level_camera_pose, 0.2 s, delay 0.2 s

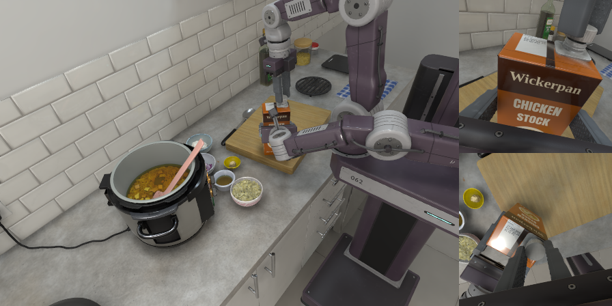R 126 538 844, 8 99 -8, 70 0 71, 30. L 101 650 829, 3 43 90, 100 0 -3, 91. Camera 807, -7 68 73, 99 10 0
R532634461508599492570500571030 L525663457503543590600500497091

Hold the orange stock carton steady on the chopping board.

R531636461508599492570500571000 L525663457503543590600500497081
